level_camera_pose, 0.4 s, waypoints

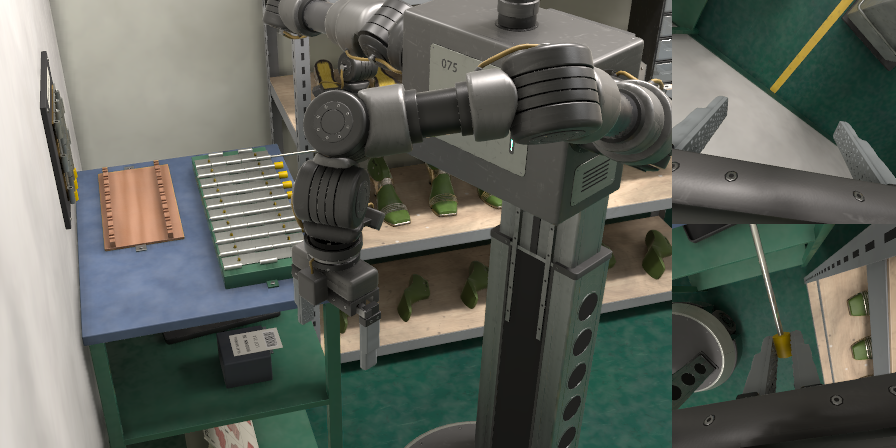R -1 1062 2024, -17 99 -4, -25 0 97, 15. L -16 749 909, 0 100 0, 66 0 -75, 110. Base. Camera 1105, -1 54 84, 100 2 0
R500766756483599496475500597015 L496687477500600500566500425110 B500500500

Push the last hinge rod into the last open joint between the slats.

R474766749483599495475500597007
